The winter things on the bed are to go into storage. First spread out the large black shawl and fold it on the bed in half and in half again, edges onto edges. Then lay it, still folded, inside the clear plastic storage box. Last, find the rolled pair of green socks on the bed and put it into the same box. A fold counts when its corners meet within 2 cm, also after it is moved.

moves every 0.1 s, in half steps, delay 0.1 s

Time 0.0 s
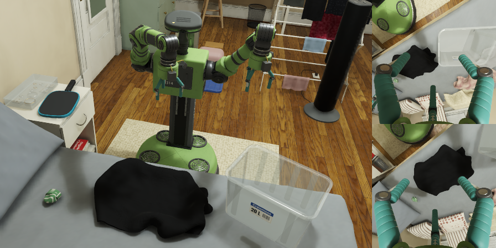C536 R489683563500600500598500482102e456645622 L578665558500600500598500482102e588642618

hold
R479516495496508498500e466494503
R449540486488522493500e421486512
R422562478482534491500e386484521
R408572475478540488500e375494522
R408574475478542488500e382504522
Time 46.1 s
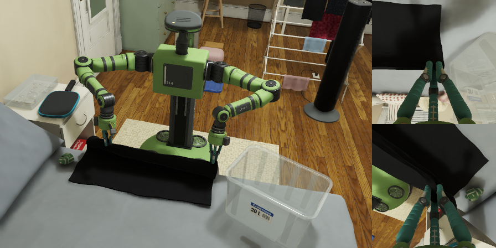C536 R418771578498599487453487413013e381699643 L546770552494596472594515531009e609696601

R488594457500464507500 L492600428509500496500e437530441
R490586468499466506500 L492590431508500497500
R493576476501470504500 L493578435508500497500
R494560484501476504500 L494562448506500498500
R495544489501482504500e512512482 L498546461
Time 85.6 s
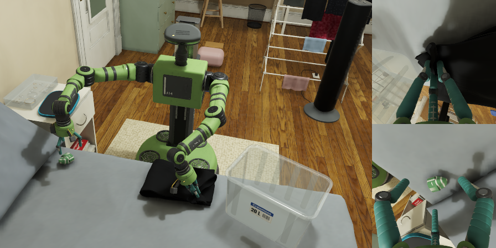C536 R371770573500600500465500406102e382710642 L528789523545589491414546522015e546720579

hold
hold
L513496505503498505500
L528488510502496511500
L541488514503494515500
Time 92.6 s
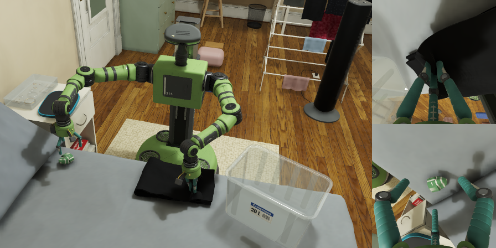C536 R371771573500600500465500406102e382710642 L523787528516599493403517517013e564715579

L475524512508500502500
L481520511507500503500
L488514508
L493510504
L497506502501500502500
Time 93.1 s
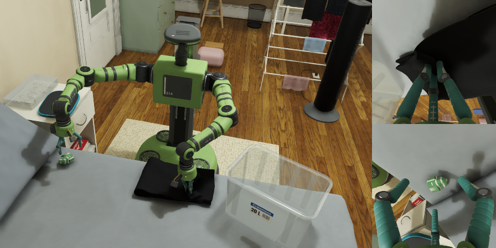C536 R371770573500600500465500406102e382710642 L519790530514599497403515518013e560717579

hold
L498506501
hold
L494494502501500497500
L485472503499500496500
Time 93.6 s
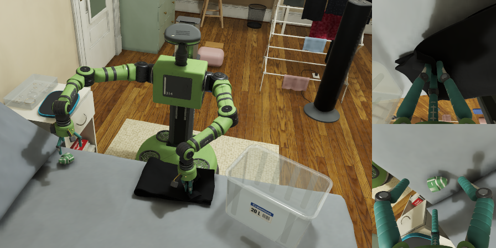C536 R371770573500600500465500406102e382710642 L519790530514599497403515518013e560717579

L479452505499500491500
L476438504498500489500
L482444502498500489500
L489466502
hold
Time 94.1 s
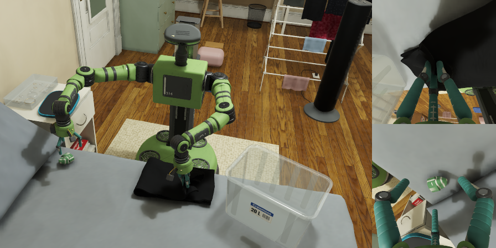C536 R371771573500600500465500406102e382710642 L515780531520598495404520518013e556712579

L500498500
hold
hold
hold
L521508495502500503500
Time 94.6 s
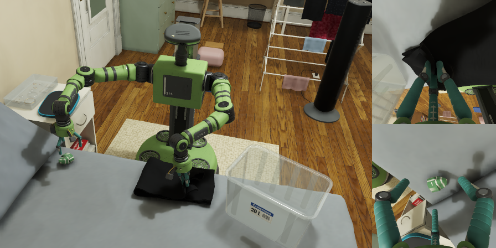C536 R371771573500600500465500406102e382710642 L515779531520598496404521518013e556712579

L541514489503500508500
L558524483502498511500e550510503
L560528481502498511500e549510505
L554532480e534512504
L547534483
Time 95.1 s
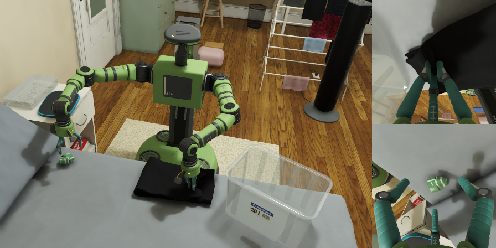C536 R371771573500600500465500406102e382710642 L525784528514599497403514517013e564714579

L536532485
L527526489499502503522
L524514493500502507500
L529506493502500513540
L533502495502500513500
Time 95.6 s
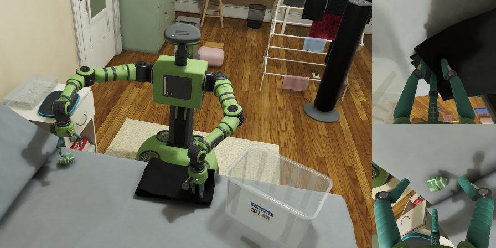C536 R371771573500600500465500406102e382710642 L532789525510599498402511518049e569717580

L531502496
L522500497
hold
hold
hold
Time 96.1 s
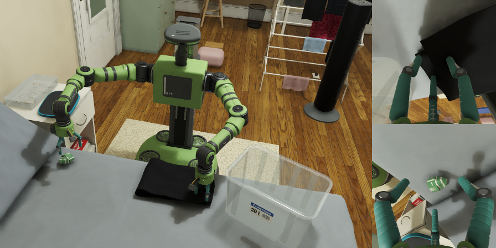C536 R371771573500600500465500406102e382710642 L536789525506600498402507518058e573718581

hold
L509480503502500503500
L519458507503500508504
L530440509502500511500
L528438510502500511500
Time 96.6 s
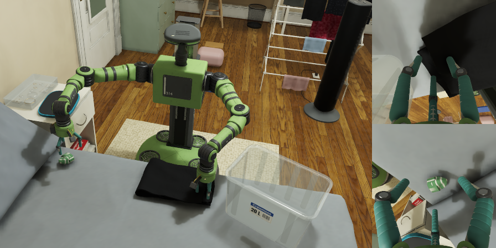C536 R371771573500600500465500406102e382710642 L539784525503600499402503518062e577715582

L522456507
L509478503501500504500
hold
hold
hold
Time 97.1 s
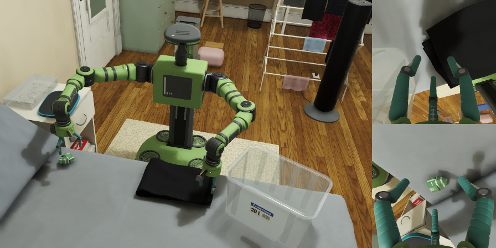C536 R371771573500600500465500406102e382710642 L541778526500600500402500518062e581713583

hold
hold
L506516498488500508503e529500512
L513530494477500516505
L519542492467500522500
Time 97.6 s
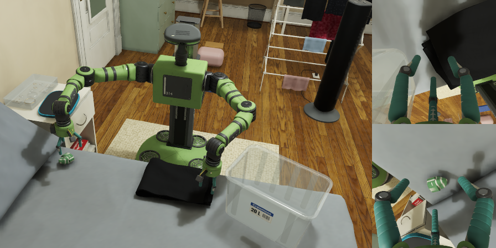C536 R371771573500600500465500406102e382710642 L542780526496600494402498518067e585713585

L517544493466500525500
L513542494471500522500
L509542496478500517500
L506540498485500510500
L504538499492500506500
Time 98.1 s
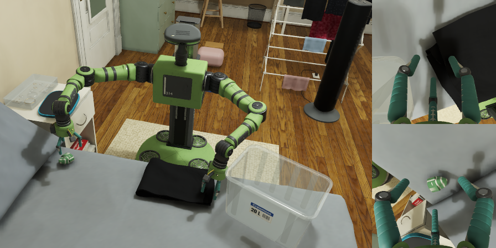C536 R371771573500600500465500406102e382710642 L545789524482595475403487520067e598719592

L502530499
L502522499
L500514500
hold
hold
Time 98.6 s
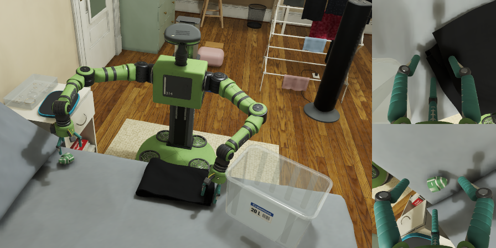C536 R371771573500600500465500406102e382710642 L545794524481594473403486520067e598721592

hold
L496500501496500501490
L492498503491500501490
L488498503482498502490
L489498505476498504490
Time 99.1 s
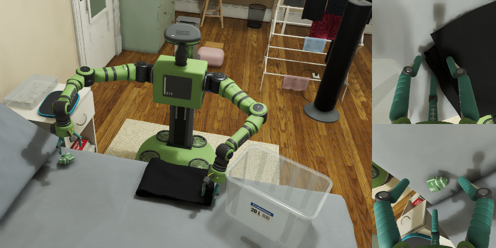C536 R371771573500600500465500406102e382710642 L544793525480593469403486520055e599721593

L488500503475498505490
L488498503478498503490
L485500503485498503490
L485500503493500500490
L485502503498500501490
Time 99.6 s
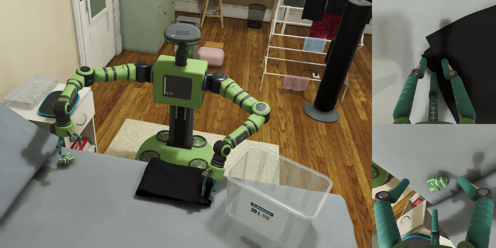C536 R371771573500600500465500406102e382710642 L541792526478587456403486521031e603722596

L487500502500500500490e494494494
L491500501500500500490
hold
hold
L498502501500500500490
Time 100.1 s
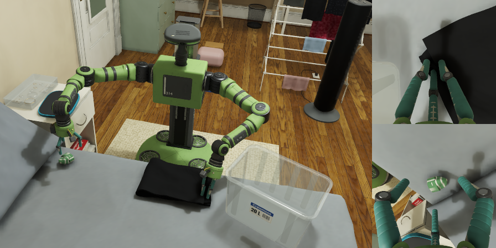C536 R371771573500600500465500406102e382710642 L539792526478587456403487521022e602721595

L498502501500500500490
L498502501500500500490
L500502500501500502490
L499500498501500502490
L501488494
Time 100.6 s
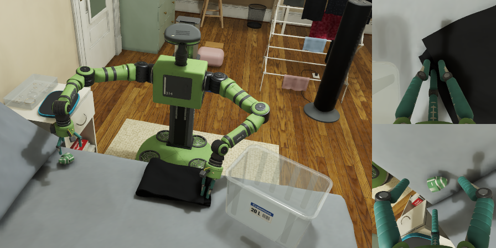C536 R371771573500600500465500406102e382710642 L539792526478587456403487521021e602721595

L505476489
L510474483
L515480480
L514494481
L512502485
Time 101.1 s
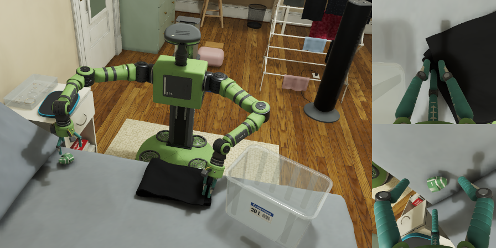C536 R371771573500600500465500406102e382710642 L541788523478587457403486521021e602720595

hold
hold
L502500499
hold
hold
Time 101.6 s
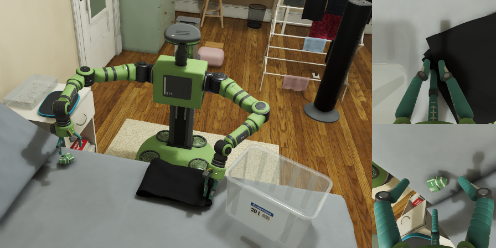C536 R371771573500600500465500406102e382710642 L542789522478587457403486521021e602720595

L502510499
L502520499500500500513
L508520497
L515512497500500500521
L519504497
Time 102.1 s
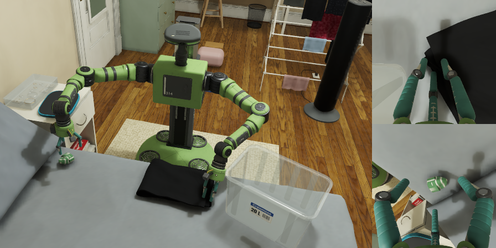C536 R371771573500600500465500406102e382710642 L543792521478587457403486521045e602721595

L521504495
hold
hold
hold
hold
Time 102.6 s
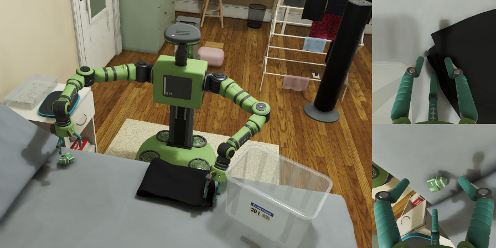C536 R371771573500600500465500406102e382710642 L546792521478587457403486521050e603721596

hold
L503502501
hold
hold
L502502499
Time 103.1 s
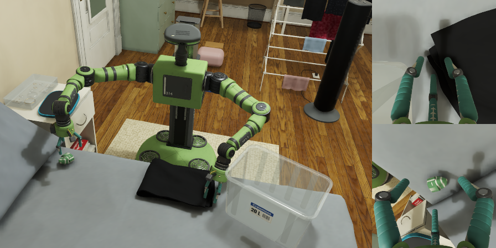C536 R371771573500600500465500406102e382710642 L546792521478587457403486521050e603721596

hold
hold
hold
L492476498501494502500
L483454497505486504500
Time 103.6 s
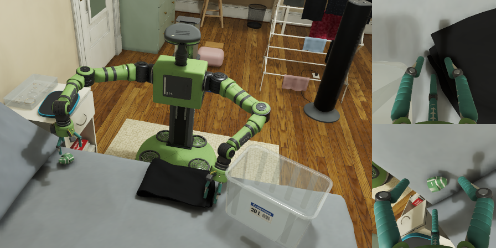C536 R371771573500600500465500406102e382710642 L546792521478588457403486520050e603721596

L478448493507476507500
L479462490511468509500
L483482485513460513500
L486492483516456513500e471488478
L486496483516456513500e468490478
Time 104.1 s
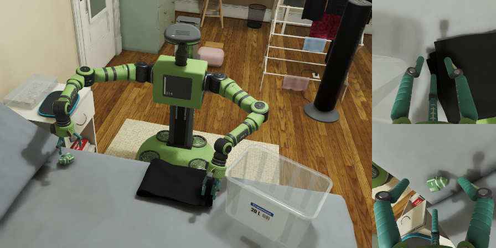C536 R371771573500600500465500406102e382710642 L542785519482589459402478496050e599719593

L486496483516456513500
L484496484516456513500
L484496484514456514500
L486498486516456513500
L487498485513456513500
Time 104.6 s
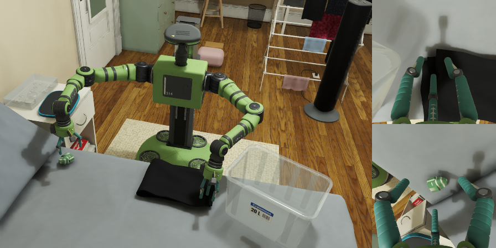C536 R371771573500600500465500406102e382710642 L539784515485592465412472462050e592718588

L487498485516456513500
L487498485516456513503
L486496483516456513500
L484496484513458513500
L484496484513458513500
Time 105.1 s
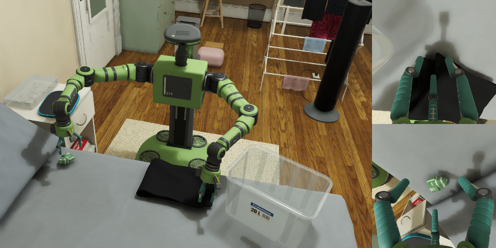C536 R371771573500600500465500406102e382710642 L536783512487595472432470432053e584719584

L488498486512462511500
L489498488511468509500
L493498493509476506500
L495498496
hold
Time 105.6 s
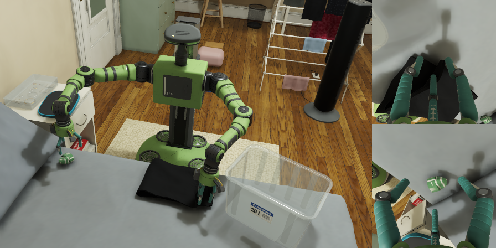C536 R371771573500600500465500406102e382710642 L534783510487596476451473417053e578719582

hold
hold
hold
hold
hold
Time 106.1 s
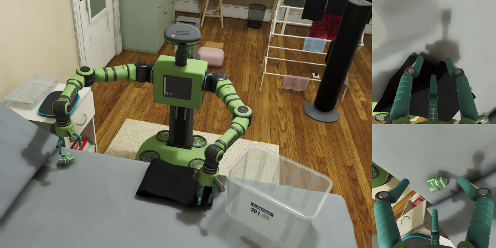C536 R371771573500600500465500406102e382710642 L533783510487596476451473417053e578719582

hold
L495502496498516497500
L491502494497530492500
L487504492496544491500
L486502493495546489500e477496491
